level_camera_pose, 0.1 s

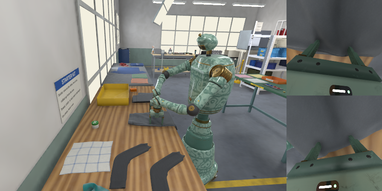R 135 696 1359, -1 100 0, -100 -1 6, 90. L 128 701 1159, 0 100 0, 100 0 -7, 90. Base. Camera 1518, 1 36 93, 100 -2 0
R534674590499600500400499506090 L532675540500600500600500493090 B500500500

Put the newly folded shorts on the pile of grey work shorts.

R534675590 L532676539
